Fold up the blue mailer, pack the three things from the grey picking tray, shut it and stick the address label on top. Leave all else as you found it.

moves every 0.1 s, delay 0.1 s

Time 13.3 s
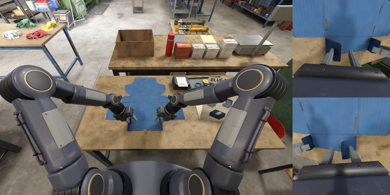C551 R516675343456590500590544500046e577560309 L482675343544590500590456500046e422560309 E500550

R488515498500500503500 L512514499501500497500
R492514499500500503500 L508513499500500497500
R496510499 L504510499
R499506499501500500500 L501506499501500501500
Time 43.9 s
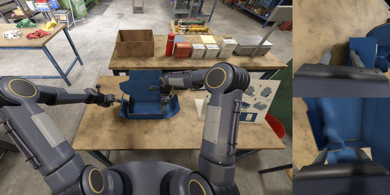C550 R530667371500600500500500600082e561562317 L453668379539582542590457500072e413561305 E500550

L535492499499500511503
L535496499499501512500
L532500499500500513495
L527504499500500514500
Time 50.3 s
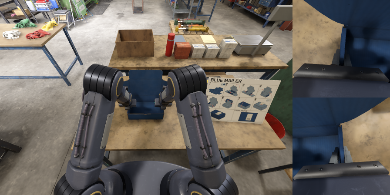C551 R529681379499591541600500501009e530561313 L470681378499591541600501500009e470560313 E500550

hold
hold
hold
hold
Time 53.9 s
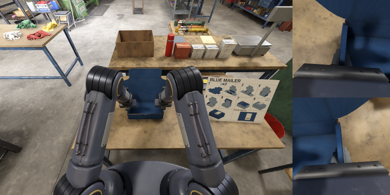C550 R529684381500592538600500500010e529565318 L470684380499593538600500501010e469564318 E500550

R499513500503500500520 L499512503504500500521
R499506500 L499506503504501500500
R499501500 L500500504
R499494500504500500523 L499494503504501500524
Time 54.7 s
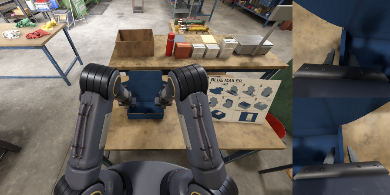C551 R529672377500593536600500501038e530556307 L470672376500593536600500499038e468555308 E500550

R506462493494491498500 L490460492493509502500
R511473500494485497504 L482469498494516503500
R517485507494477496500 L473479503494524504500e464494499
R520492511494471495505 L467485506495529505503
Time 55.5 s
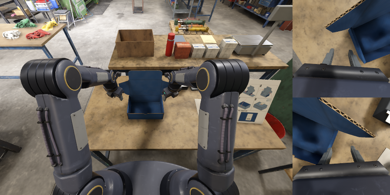C551 R543658382494598518578493562057e551553308 L448653379507598518577506437044e441550304 E500550

R524497513495467495500 L463488508495533506500
R524497513495467495505 L463488508495533506500
R524497512495468495500 L464488507495533505500
R525496512495468495504 L463488507495533505503
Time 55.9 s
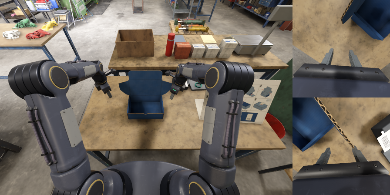C551 R553657387495600508541495591067e560560314 L433648382505600507539505408047e431555307 E500550

R525496512495468495500e507520516 L462488508495533505500
R523496512495470495500 L465489507495530505500
R515497507497480497500 L477493504497520503500
L492497501
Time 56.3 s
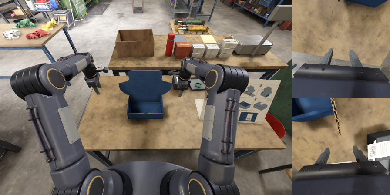C551 R561655392500600500504500600071e563566319 L420644385501600500502500400050e426560311 E500550

hold
hold
hold
hold
L501500499
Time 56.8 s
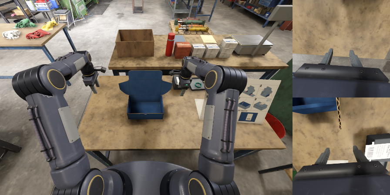C551 R562655392500600500501500600071e563566319 L419644386501600500499500400050e426560311 E500550

L501501499
hold
hold
hold
B502498501
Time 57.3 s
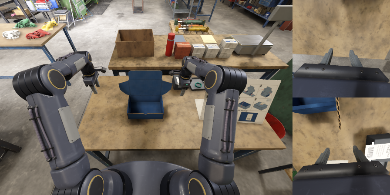C551 R562655392500600500501500600071e563566319 L419644386501600500499500400050e426560311 E500550

B507491505
B515481510
L502499500500500501500 B524471515
B531463519
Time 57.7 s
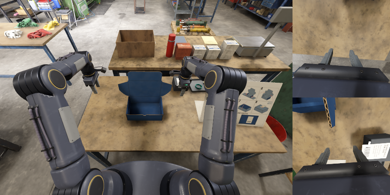C550 R562655392500600500501500600071e562566318 L420644386500600500499500400050e426560311 E500550

B536456522
B539452524
B542450526
L501499499 B542450527
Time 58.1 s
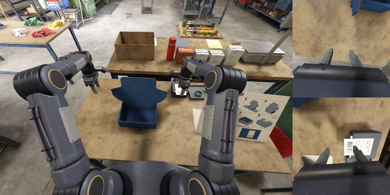C551 R562655392500600500501500600071e562566319 L419644386500600500499500400050e426560311 E500550

B542450527
B539454524
B534459521
B526468516
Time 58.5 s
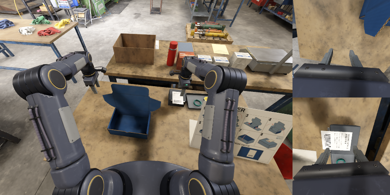C551 R562655391500600500501500600071e561566317 L419644385500600500499500400050e425560310 E500550

B518477512
B510488506
hold
hold
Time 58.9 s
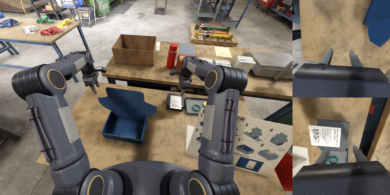C551 R562655391500600500501500600071e562566318 L419644385500600500499500400050e426560311 E500550

hold
hold
hold
R522502487
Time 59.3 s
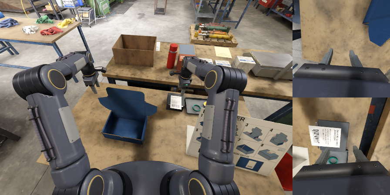C551 R562655392500600500501500600071e563566319 L419644386500600500499500400050e427560311 E500550

R544504474
R557505468
R553507469500499500500
R546512473
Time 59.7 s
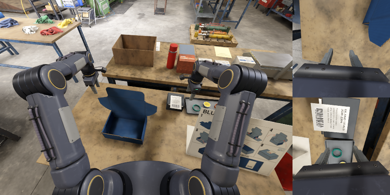C551 R581657381500600500501500600071e573561312 L419644386500600500499500400050e426560311 E500550

R542517476
R535521480
R529522483
R517515489
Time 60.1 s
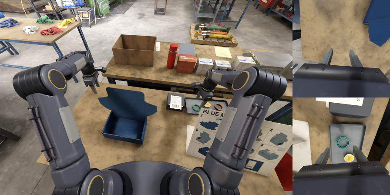C551 R596666372500600500501500600071e581562309 L419644386500600500499500400050e427560311 E500550

R505505496
hold
hold
hold
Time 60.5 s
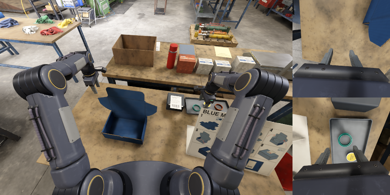C551 R598667371500600500501500600071e582563309 L419644386500600500499500400050e427560311 E500550

hold
R497499508500500500509
R495499516
R496500513
R499499504
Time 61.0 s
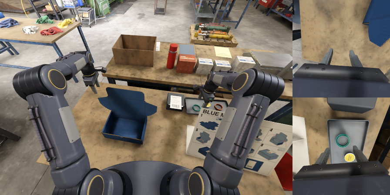C551 R597667376500600500500500600072e581565312 L419644386500600500499500400050e427560311 E500550

R500499499
hold
hold
hold
R500516499
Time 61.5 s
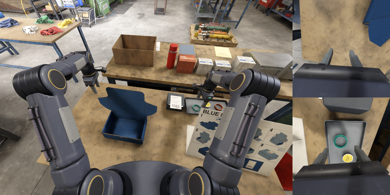C551 R596667376500600500501500600080e581565312 L419644386500600500499500400050e427560311 E500550

R500533499
R500542499
R500537499500500500460 L500499499
R500522499500500500460
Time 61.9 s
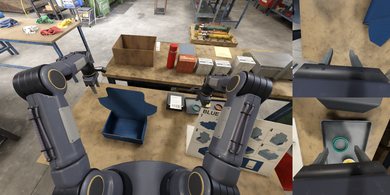C551 R597682376500600499501501600080e582573317 L419644386500600500499500400050e427560311 E500550

R500509499501500500460
R500501499501500500460
R500499499500500500460
R500499500500500500490
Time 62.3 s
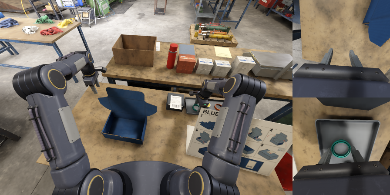C551 R597685376500600500501500600058e583575318 L419644386500600500499500400050e427560311 E500550

R500499500500500500490
R500499499500500500490
hold
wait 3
R499473499e495486493
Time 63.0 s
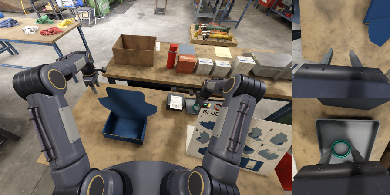C551 R597685376500600500501500600057e583575318 L419644386500600500499500400050e427560311 E500550

R499448499e492472484
R494437496
R486445492500501500500
R473458486500503500500
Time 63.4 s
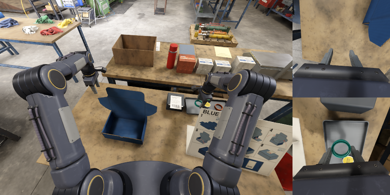C551 R594663375500600500501500600057e579562310 L419644386500600500499500400050e427560311 E500550

R461468480500504500500
R449478474499504500500
R442483470499505500500
R439486469500505500500
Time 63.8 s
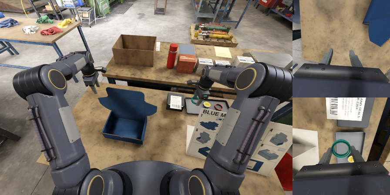C551 R575653366500600500507500600057e572550301 L419644386500600500499500400050e427560311 E500550

R439486469500505500500
R439487468500505501500
R441488468499505501500
R447491463499504500500
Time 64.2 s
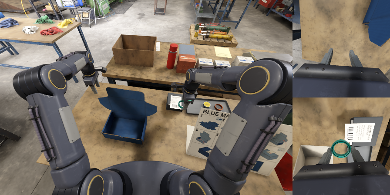C551 R550648353500600500515500599057e564543291 L419644386500600500499500400050e427560312 E500550

R454495457499504500500
R464502449e491488475
R472507444
R473510447
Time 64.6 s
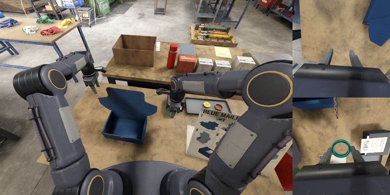C551 R535648336500600500518500598057e560538281 L419644386500600500499500400050e427560311 E500550

R469509457500500500500
R459508474
R449507489
R441506503
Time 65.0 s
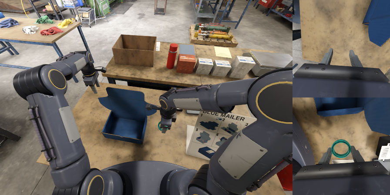C551 R520651322501600500518500598057e552537281 L419644386500600500499500400050e427560312 E500550

R435505510
R432504513
R432503514
R432503514
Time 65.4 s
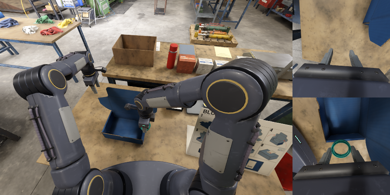C551 R493654326501600499518500598057e534542290 L420644386500600500499500400050e427560312 E500550

R433504514e451523513
R436507513
R441511512
R455521509
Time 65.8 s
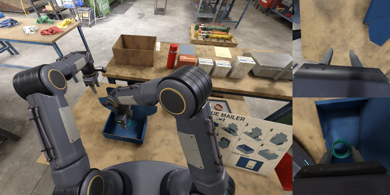C551 R463657333501600499518501598057e514553295 L420644386500600500499500400050e427560312 E500550

R469532507
R485544503
R496551501
R501547500
